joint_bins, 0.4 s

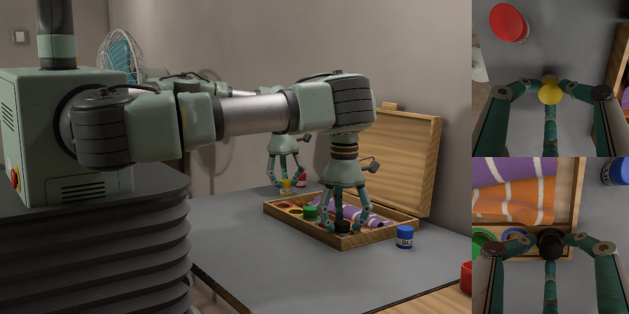R joints 95 20 -107 75 -109 91 -34, 584 -117 49, 0 0 -100, -50 -86 0, 46, tips 0 -31 147, 27 15 146, -27 16 147. L joints 90 21 -102 41 -110 90 -67, 692 253 41, 10 0 -99, 50 -87 6, 30, tips 0 23 146, 20 -11 146, -20 -11 146. Torso joints 258. Base. Camera -166 -958 451, 48 85 -22, 87 -50 -1

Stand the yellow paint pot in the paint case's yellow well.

141 130 128 115 135 138 107 89 128 127 128 130 129 128 127 129 128 131 128 127 128 128 131 127 27 128 128 128 128 128 128 128 128 128 128 128 128 128
